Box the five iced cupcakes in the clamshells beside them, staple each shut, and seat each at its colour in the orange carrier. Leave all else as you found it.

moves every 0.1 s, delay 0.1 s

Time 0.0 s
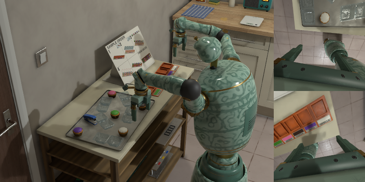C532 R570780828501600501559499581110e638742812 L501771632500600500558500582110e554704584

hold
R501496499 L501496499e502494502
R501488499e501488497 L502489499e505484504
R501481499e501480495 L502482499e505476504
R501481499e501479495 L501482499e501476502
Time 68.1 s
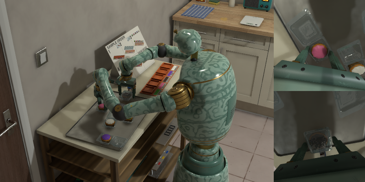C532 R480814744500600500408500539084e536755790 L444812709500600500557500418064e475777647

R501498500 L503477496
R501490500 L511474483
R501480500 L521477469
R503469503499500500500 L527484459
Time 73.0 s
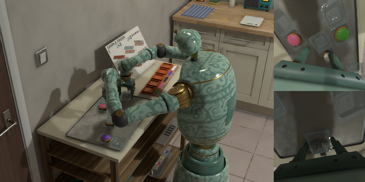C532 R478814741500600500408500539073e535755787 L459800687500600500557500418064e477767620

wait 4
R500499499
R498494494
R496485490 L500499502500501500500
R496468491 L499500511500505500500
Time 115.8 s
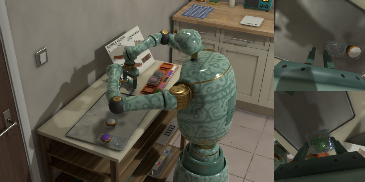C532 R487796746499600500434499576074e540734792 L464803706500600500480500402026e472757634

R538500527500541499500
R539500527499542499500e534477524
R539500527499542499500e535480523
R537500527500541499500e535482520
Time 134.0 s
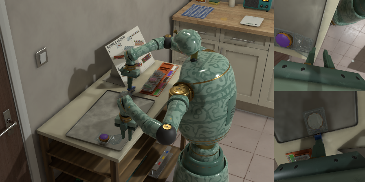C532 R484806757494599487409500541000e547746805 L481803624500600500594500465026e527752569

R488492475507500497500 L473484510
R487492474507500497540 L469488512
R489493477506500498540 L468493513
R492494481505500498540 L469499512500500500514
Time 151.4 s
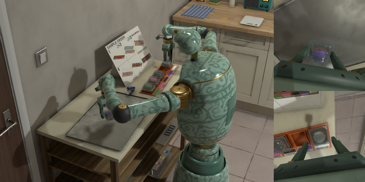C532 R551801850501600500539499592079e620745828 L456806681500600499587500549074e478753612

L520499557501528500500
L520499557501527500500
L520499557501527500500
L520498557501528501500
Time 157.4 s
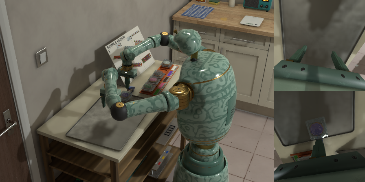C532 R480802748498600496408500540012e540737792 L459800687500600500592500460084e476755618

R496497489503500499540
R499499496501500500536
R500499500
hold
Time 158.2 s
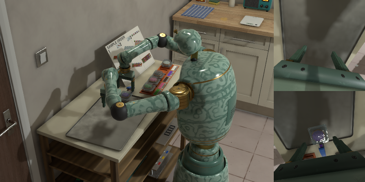C532 R478802743500600501408500540088e536737785 L459800687499600500592500460084e476755618

R499526497
R500519499
R501512500500500500483
R501505500
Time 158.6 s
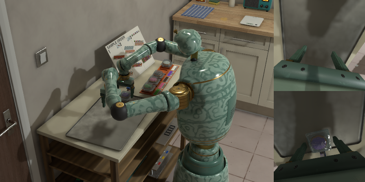C532 R477812741500600500408500540088e534744784 L459800687500600500592500460084e476755618

hold
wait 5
R500500499
R498493494
R496483490
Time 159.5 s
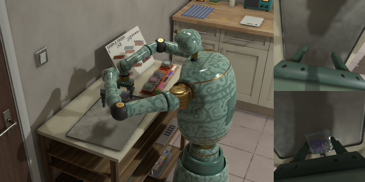C532 R477813741500600500408500540073e534744784 L459800687500600500592500460084e476755618

R497464491
R502453499500502500500 L502500502
R516463520500511500500e517469520 L506500513
R531482540500520500500 L511500527499500500500
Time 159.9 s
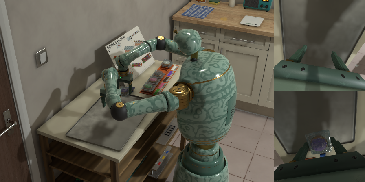C532 R476801738500600500409500541073e534737781 L459800687500600500592500460084e476755618

R539494552500525500500 L516500544497500501500
R540499554500526499500 L520501555497500502464
R540500554500526499500 L522501559497500502500
R540500553500526499500 L523501560497500501500e499496564
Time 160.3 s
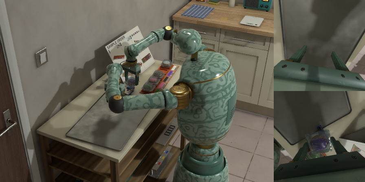C532 R490796757499600500426500568074e548728799 L464801704498600497592500460084e472753634

R541500553500526499500 L524501560497500501500e505498565
R541501553500527499500 L524501561498500501500
R540501553500527499500 L523501561498500502500
R540501553500526499500 L523501560498500502500
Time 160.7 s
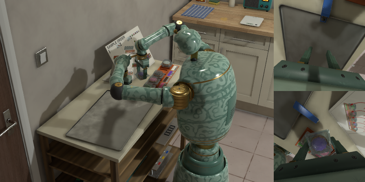C532 R506796779499600500457500590074e568726815 L474801730497600492592499460048e474751662

R541500553500526499500 L522501560498500501500
R541500553500527500500 L521501557498500501500
R540501553500526500500 L518501546498500502500
R540501553500526499500 L513500533
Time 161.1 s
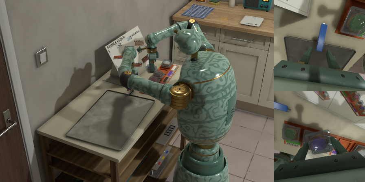C532 R522796802499600500494500600074e591728825 L483802755496599487592499460048e486750689

R539500552500526499500e546519506 L506500517
R536501548500524499500e541526505
R527509535500518499500
R517515522501511499500 L500499500
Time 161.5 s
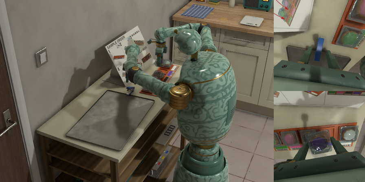C532 R538796823499600499530501595074e611737828 L486802764494599486592500460048e494750699

R508512510
R503504503
hold
hold
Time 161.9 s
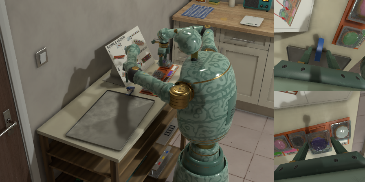C532 R543800829500600500539500592074e615741828 L486802764494599486592500460048e494750699

R499512500 L499510494499499500500
R498524501 L497521489
R498529501 L497527490
R499525501 L498525494
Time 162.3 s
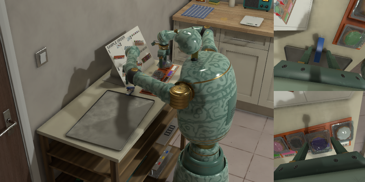C532 R542805830500600500539500592074e614742828 L485807762494599486592500461048e493752697

R500518501 L500518497
R501510500 L499511498
R501504500501501500500
hold
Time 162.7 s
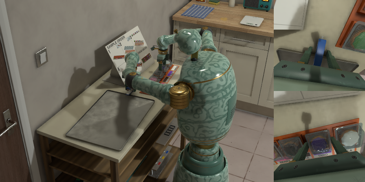C532 R542813830500600500539500592074e613744829 L485815760494599486592500461048e492757695

L501500500
R501503500500500500505 L501500500500500500467
hold
hold
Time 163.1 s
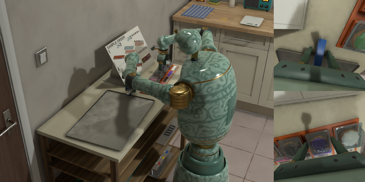C532 R542814830500600500539500592079e613744829 L485815760494599486592500461036e491758695

hold
hold
hold
R500495500
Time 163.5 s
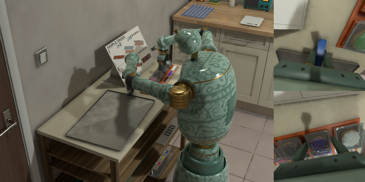C532 R542814830500600500539500592079e613744829 L485815760494599486592500461021e491758695

R500485500
R500473500 L500495500
R500463500 L500488500
R496458501 L500483499
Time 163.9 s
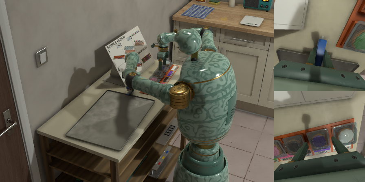C532 R542806830500600501540500592079e613743829 L485814760494599486592500461021e491757695

R490458504e489481498 L501483499e498494499
R487465505 L500488499e499495500
R488474505 L500494500
R492484503
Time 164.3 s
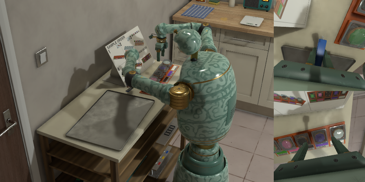C532 R537791832500600500539500592079e611736828 L484808760494599486592500461021e491755695

hold
hold
hold
L493499489501495500500
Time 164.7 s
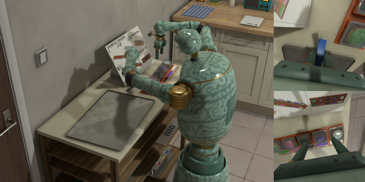C532 R536788832500600500540500592079e608734827 L485808760494599486592500461021e491754695

L484499477501490500500
L474499464502484500500
R500499499 L469500457502480500500
L465500452503478500500
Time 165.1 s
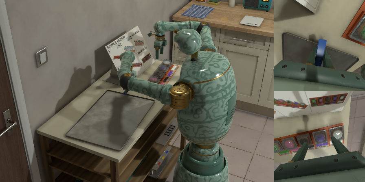C532 R536788832500600500540500592079e608734827 L477808749496599487597501477021e484753686

L464500451503478500500
L464499451502478500500
L464499451502478500500
L464499451502477501500
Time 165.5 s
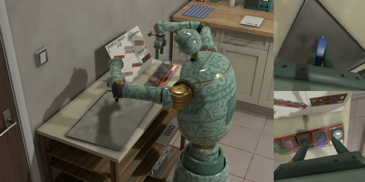C532 R536788832500600500540500592079e608734827 L462808729499600491600502509021e474752665

L464500451502477501500
L464500452503478500500
L464499452503478500500
L464499452502478501500
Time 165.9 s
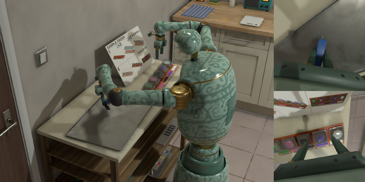C532 R536788832500600500540500592079e608734827 L447809708501600495591501542021e472752645

L464499452502478501500
L465500453503478501500
L467502456503480501500
L477510470501486501500
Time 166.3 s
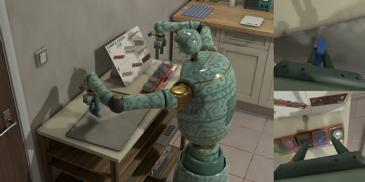C532 R536788832500600500540500592079e608734827 L432809688501600499573500569021e473752630

L488517485500493501500
L497516496
L500510499500500500527
L501505500
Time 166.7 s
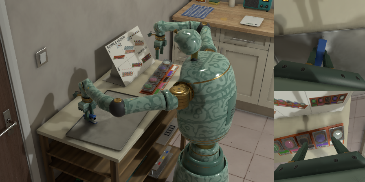C532 R536788832500600500540500592079e608734827 L427815681500600500566500575021e474755626

hold
hold
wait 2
L500497500
L500487500
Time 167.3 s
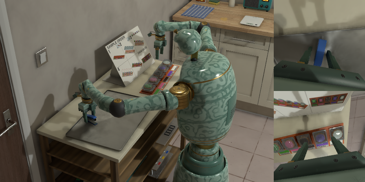C532 R536788832500600500540500592079e608734827 L427816681500600500566500575048e474756626

L501475500
L504461499
L509454496
L526463488
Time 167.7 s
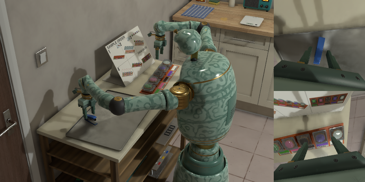C532 R536788832500600500540500592079e608734827 L427806681500600500566500575048e474752625

L543478480
L552486475
L554487476
L553487477
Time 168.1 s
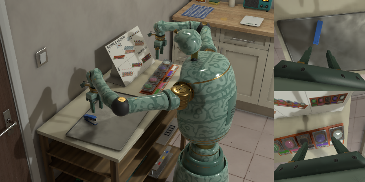C532 R536788832500600500540500592079e608734827 L442794675499600500566500575048e479745612

L550488478
L540491482
L528494487499500499500
L515498494
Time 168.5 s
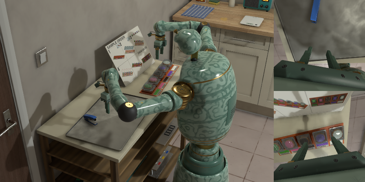C532 R536788832500600500540500592079e608734827 L462789667499600501566500575048e487743598

L506500498
hold
hold
hold
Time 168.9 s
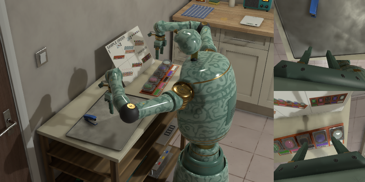C532 R536788832500600500540500592079e608734827 L466789665500600500566500575048e488743597

hold
hold
hold
hold
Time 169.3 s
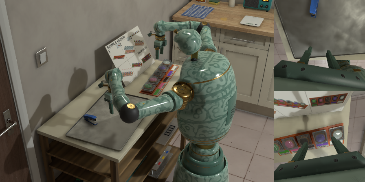C532 R536788832500600500540500592079e608734827 L466789665500600500566500575048e488743597

hold
hold
hold
hold
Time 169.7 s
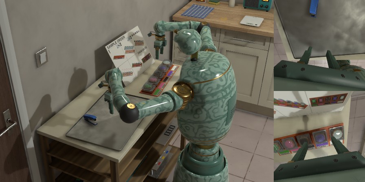C532 R536788832500600500540500592079e608734827 L466789665500600500566500575048e488743597

done
